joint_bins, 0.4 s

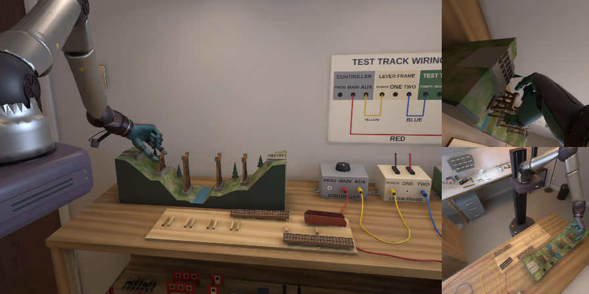R joints -24 64 3 81 83 -45 -101, 666 122 150, 16 -68 -72, 97 23 1, 42, tips 15 7 124, 15 86 126, 6 43 70, -10 41 61, -22 40 55. Torso joints 830. Base. Camera -330 -554 506, 88 40 -27, 40 -91 -3

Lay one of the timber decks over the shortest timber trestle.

134 110 127 143 127 132 124 110 128 128 128 128 128 128 128 128 129 128 128 130 128 128 129 128 128 128 128
